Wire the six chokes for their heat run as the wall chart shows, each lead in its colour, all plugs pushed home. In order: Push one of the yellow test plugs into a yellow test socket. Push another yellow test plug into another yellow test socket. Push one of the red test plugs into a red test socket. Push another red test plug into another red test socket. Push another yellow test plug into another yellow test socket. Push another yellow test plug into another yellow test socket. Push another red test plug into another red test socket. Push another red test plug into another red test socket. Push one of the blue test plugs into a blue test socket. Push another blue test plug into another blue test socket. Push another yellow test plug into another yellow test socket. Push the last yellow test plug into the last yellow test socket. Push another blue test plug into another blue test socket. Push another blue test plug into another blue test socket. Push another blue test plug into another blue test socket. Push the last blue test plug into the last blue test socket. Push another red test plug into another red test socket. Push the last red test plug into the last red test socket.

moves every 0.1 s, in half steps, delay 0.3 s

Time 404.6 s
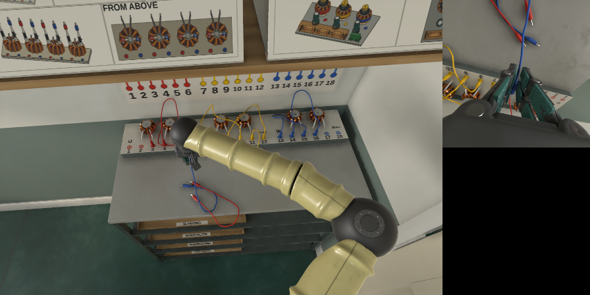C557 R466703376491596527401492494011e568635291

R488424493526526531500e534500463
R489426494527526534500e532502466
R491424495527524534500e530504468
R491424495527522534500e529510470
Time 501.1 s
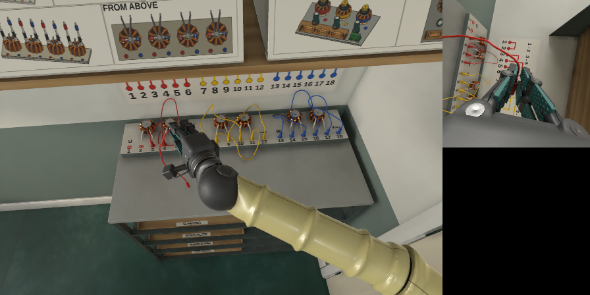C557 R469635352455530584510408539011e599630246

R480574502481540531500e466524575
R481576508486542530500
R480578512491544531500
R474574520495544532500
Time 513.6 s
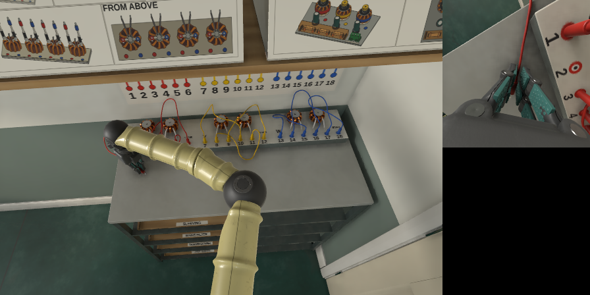C557 R408734384500600499564501577010e510665324

R499372502500500500500e496438492
R500380500507504501500e503442490
R500398500515508504500
R499434502529514512500
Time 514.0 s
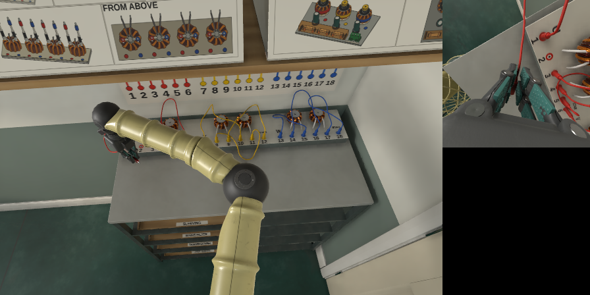C557 R408710385500600500564500577010e510653323

R499468502541520519500
R502484501544520525500
R500486500545518528500
R500486497546516529500e571510477
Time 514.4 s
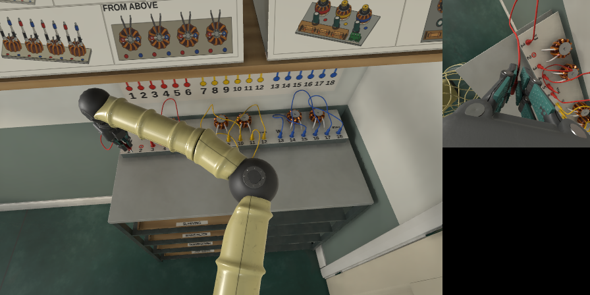C557 R407692385494599516570493571010e514642320

R499488494548516530500e569518478
R503494492547516527500e558524482
R503500490547518524500e546532488
R502508491548520523500
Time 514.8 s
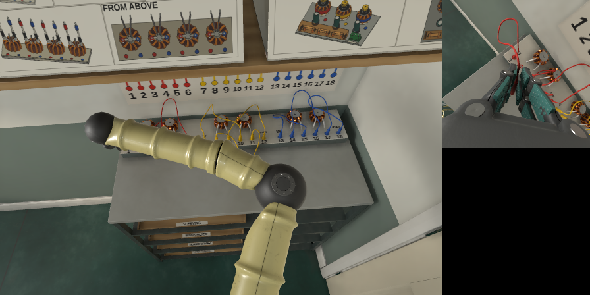C557 R407688385480585549581486557010e529641315

R501512496549522521500
R500514503548524520500
R501514506548526520500
R499514507548526520500
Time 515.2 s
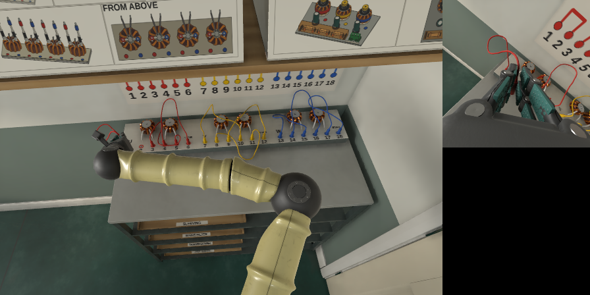C557 R408688383476558578591485539010e538647313

R500514510547526522500
R499522514545520523500
R497536526542514521500
R496566548526508513500
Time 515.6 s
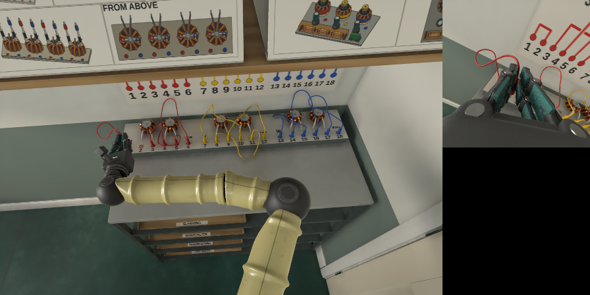C557 R409690384486525596598490517010e536659316

R495592565509504505500
R495596567
R497584559
R499558540
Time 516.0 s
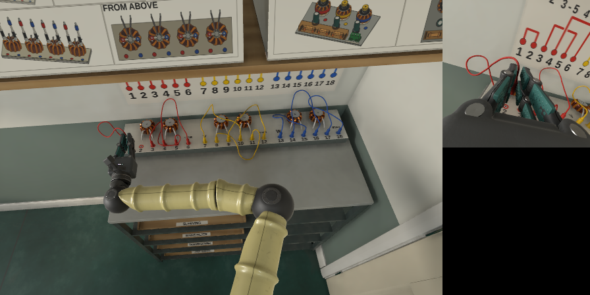C557 R408700392493502600600500507010e529675319

R498536522
R498518509
R500506503500500500500
hold
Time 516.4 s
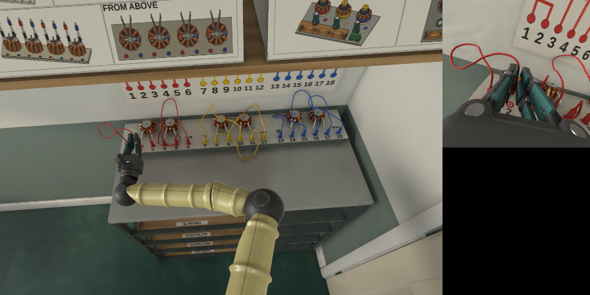C557 R407716403493501600600500507010e525685320

R500500500
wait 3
R500500500
R503504500
R506506499
R508506499
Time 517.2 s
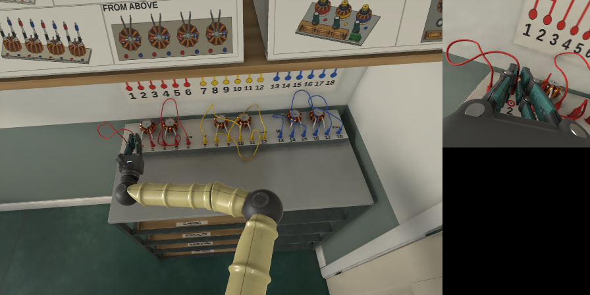C557 R407717404493501600600500507010e524686320

R506506499
R503508500
R500510500
R500510500
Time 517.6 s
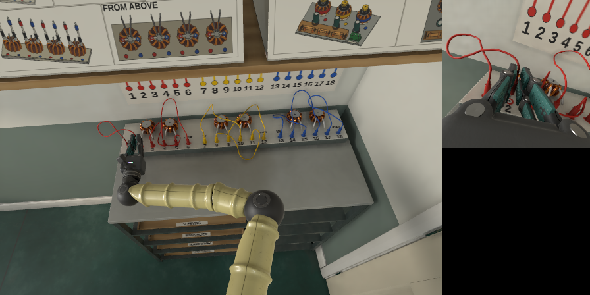C557 R409718404493501600600500507010e525687319

R498510499
R498512499
R500514500
R500514500
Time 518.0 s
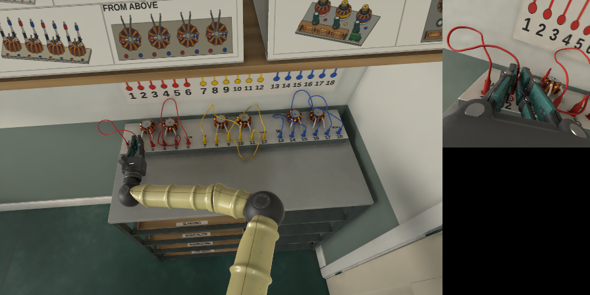C557 R409720404493501600600500507010e525688319

R500514500
R500516500
R500518500
R499522502
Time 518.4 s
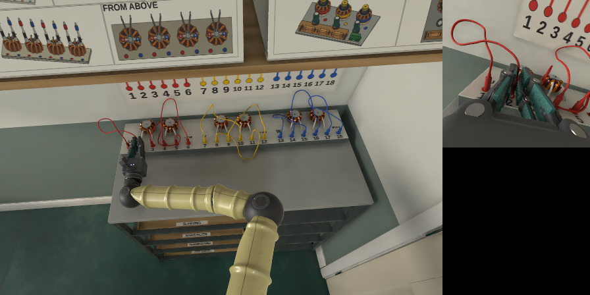C557 R409722404493501600600500507010e525689319

R499520502
R499502502500500500500
hold
hold
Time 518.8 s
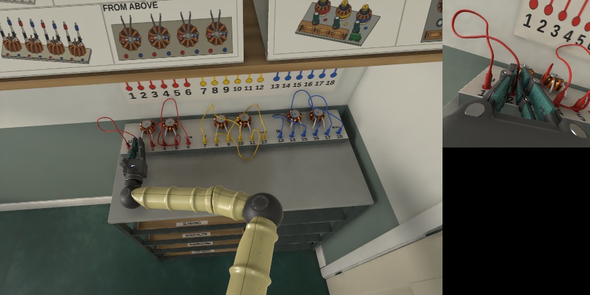C557 R409724403493499600600500507010e524690319

hold
hold
hold
R500500500
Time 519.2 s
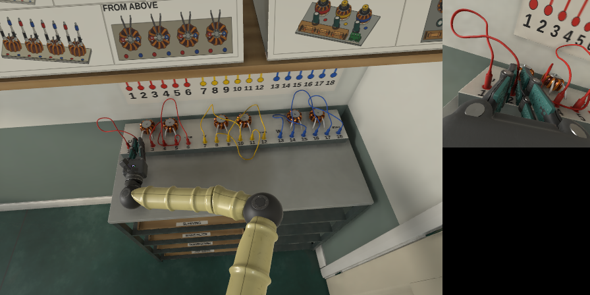C557 R409724403493499600600500507010e524690319

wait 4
R500500500500500500523
hold
hold
hold
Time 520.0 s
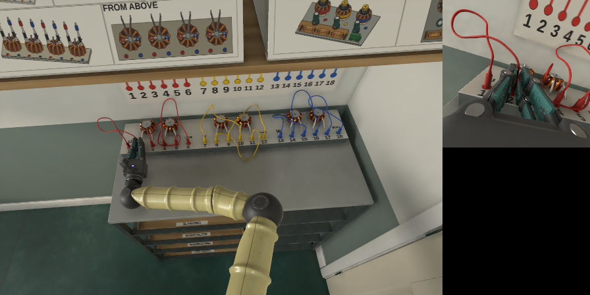C557 R409724403493499600600500507010e525690319

R499498492
R500492477
R502484448
R504472414
